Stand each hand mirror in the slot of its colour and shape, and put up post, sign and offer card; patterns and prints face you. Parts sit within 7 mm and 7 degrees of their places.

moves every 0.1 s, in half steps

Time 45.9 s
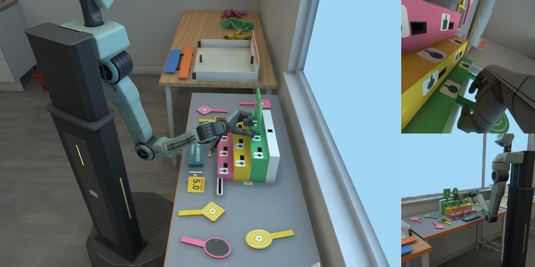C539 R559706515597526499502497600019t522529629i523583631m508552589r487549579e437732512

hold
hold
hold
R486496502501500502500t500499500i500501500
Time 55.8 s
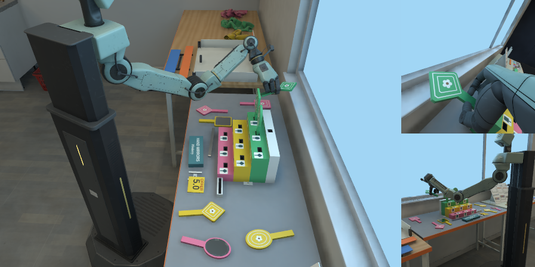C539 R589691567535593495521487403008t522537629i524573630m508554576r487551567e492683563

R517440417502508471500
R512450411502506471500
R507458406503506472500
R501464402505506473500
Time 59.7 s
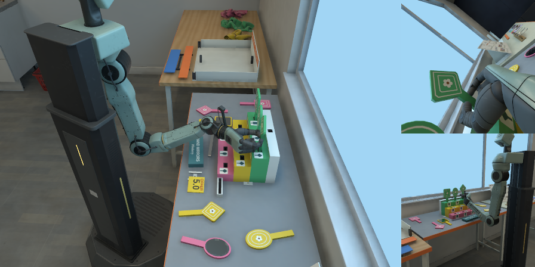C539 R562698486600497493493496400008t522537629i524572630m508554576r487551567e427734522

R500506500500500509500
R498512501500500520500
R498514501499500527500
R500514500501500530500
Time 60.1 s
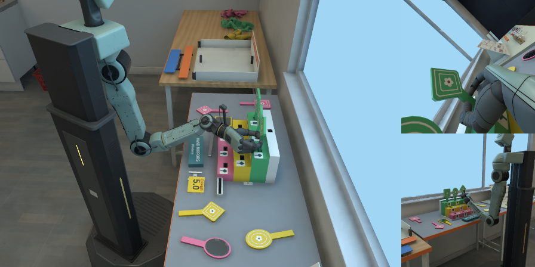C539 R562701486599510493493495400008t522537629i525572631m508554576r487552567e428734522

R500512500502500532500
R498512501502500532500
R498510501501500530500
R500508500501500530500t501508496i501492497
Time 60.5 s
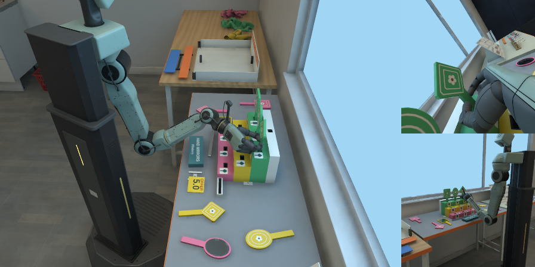C539 R562705486594533493494494400008t523537629i525572631m508554576r487552567e433733522

R499506498501500530500t500503499i500497499
R499504498502500528500t500499500i500501500
R500502500501500517500
R498500501i500499500
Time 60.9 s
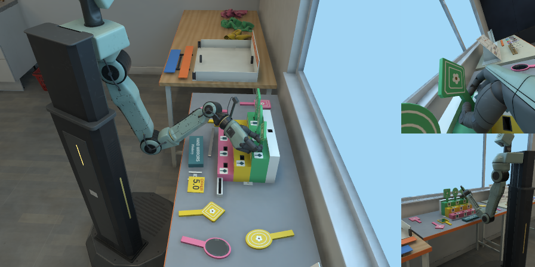C539 R562707486587550493495494400010t523535629i524574631m508554576r487552567e440731521

R492496502i500499500
R485490500t500498500i500501500
R478486501t500494501i500506499m500500501r500499501
R477488502t500491501i499511499m500499506r500498506
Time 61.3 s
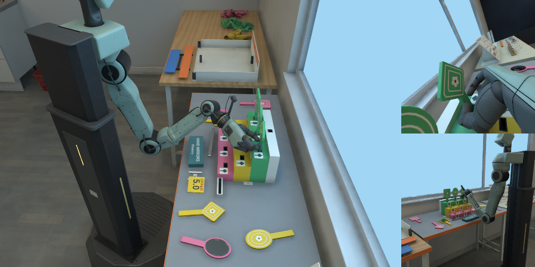C539 R559705486586550493495494400013t522533629i524575631m508554576r487552567e438732522

R486492502t500495500i499508499m500498509r500497508
Rt500500499i499504500m500498509r500497508
Rm500500507r500499506
Rm500500505r500500504
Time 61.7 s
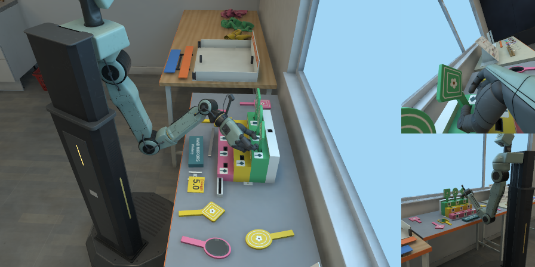C539 R557704486586550493495494400019t522529629i523583630m508552586r487548577e437732522

Rr500500503
hold
hold
hold
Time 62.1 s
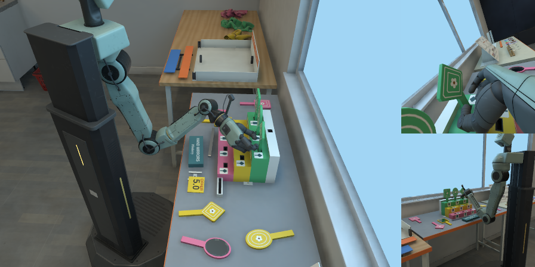C539 R557704486586550493495494400019t522530629i523583631m508552589r487548579e437732522

hold
hold
R497498499t500499500
R487494500i500501500
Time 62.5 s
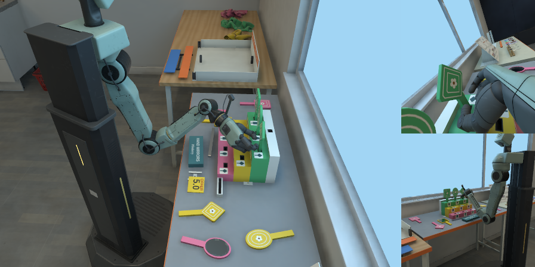C539 R557704486586550493495494400019t522530629i523583631m508552589r487548579e437732522

R472488497499500503500
R450488488498500510500
R434492471499502518500
R432508454499502527500
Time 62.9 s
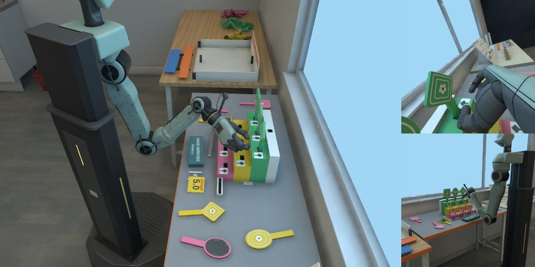C539 R546702483583556492495493400020t522529629i523584631m508552589r487548579e434733521

R440522446500500533500
R444530440499500536500
R445532437498500534500
R444532436498500534500
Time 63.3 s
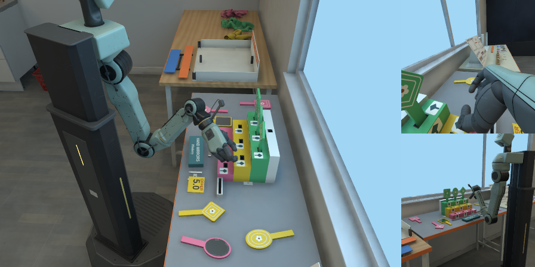C539 R532709470566574492498492400020t522529629i523584631m508552589r487548579e433733518

R443532434499500536500
R444532431500500533500
R445534433500500533500
R444536436500500533500
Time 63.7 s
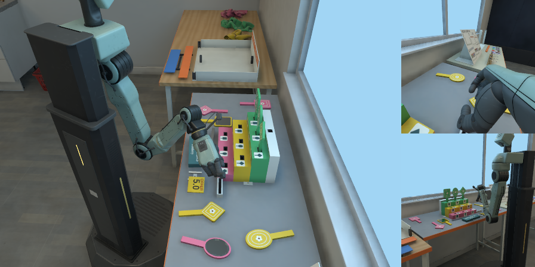C539 R519717455545589493501492400020t522529629i523584631m508552589r487548579e434732513

R444536436500498533500
R444536436501498535500
R445538437501498535500
R447542438501498535500
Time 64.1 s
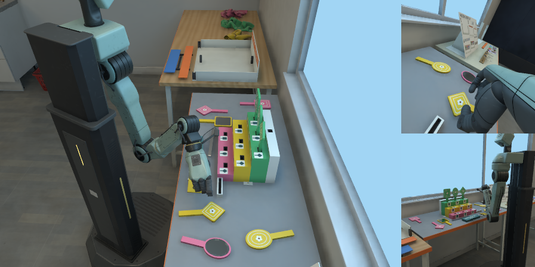C539 R505726441521598495505494400020t522529629i523584631m508552589r487548579e435732508

R450548444502498532500
R463554458500500524500
R474558472499500518500
R486546489
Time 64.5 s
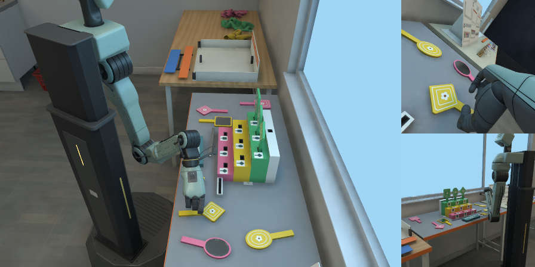C539 R496738431502600496507496400020t522529629i523584631m508552589r487548579e433732506

R495528498499500503500
R500514500
R500504500
hold
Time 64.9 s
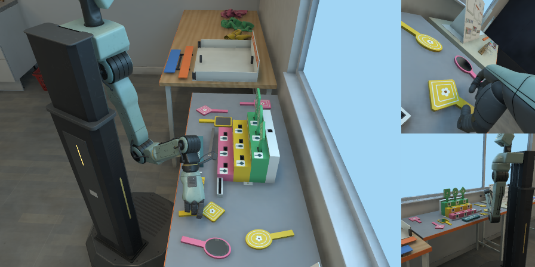C539 R495742431500600496507496400020t522529629i523584631m508552589r487548579e431732508

hold
R499514503
R497526503
R499530503
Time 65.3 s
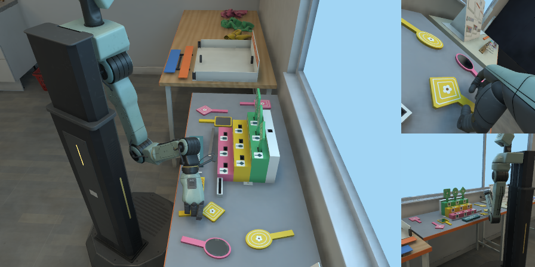C539 R495745431500600496507496400020t522529629i523584631m508552589r487548579e430733509

R500528500
R500522500
R498516501
R500508500
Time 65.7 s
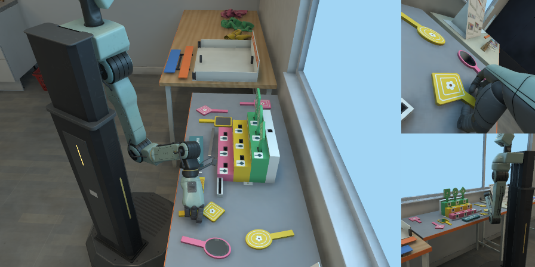C539 R495749431501600496507496400020t522529628i523584631m508552589r487548579e428733510

hold
Ri499500500
Rt500501501i500498500
Rt500505501i500495500
hold
Rt500504500i500495500
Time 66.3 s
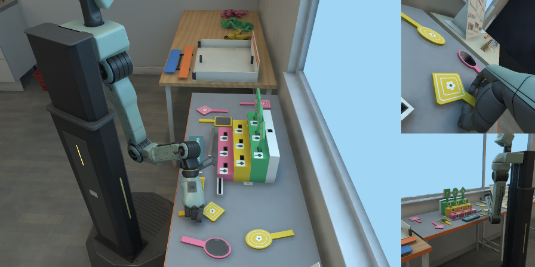C539 R495749431501600496507496400015t522532629i523580631m508552589r487548579e428733510

Ri501495500
Rt500501500i501495500
Rt500502500i501495500
Rt500503500i500495500
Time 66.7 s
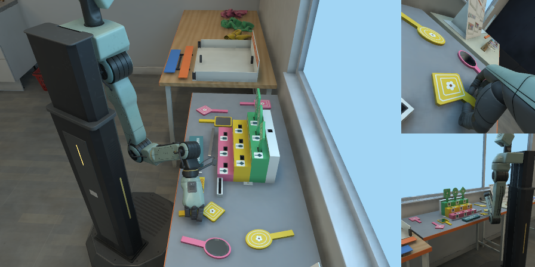C539 R495750431501600496507496400010t522534628i524575631m508552589r487548579e428733510

Rt500504500i500495500
Rt500501500i500498499
Rt501505498i501495497m500500497r500501497
Rt501509496i502491495m500500496r500500496
Rt501509496
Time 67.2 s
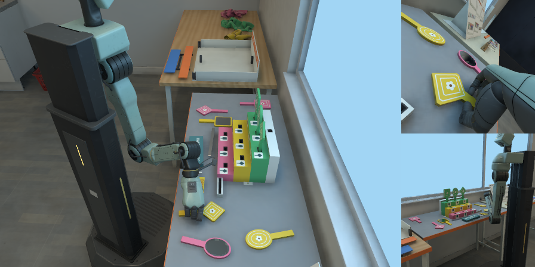C539 R495750431501600496507496400007t522537628i524573630m508552586r487549576e428733510

R498496501t501510496i502489495m500500496r500500497
R500488500m500500496r500500497
R500480500t501510496m500500496r500500497
R500474500m500500496r500501497
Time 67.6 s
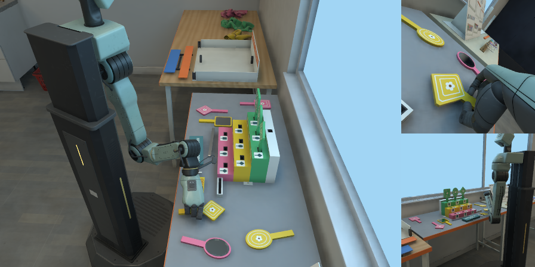C539 R495747431500600496507496400007t522537628i524573630m508552582r487548573e428733510

R500466500m500500496r500501497
R500464500
R500478500m500501497r500501497
hold
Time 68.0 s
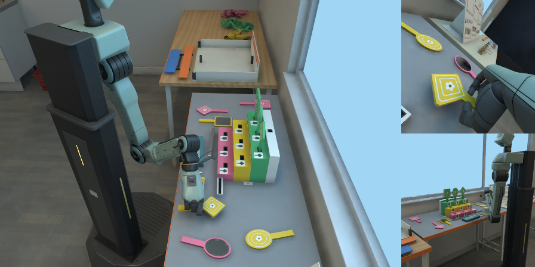C539 R495741431500600496507496400007t522537628i524573630m508553577r487550569e431732508

hold
R502484499m500501499r500502498
R503466503499500498500
R515448513499502487500
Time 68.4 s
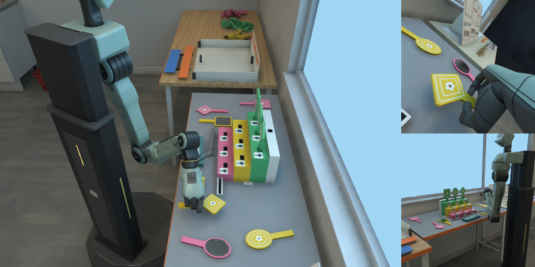C539 R495736432502600495507495400008t522537628i524573630m508554576r487552567e433732507

R525440526497504475500
R531446534496506469500
R534460539496506467500
R537470542497504464500
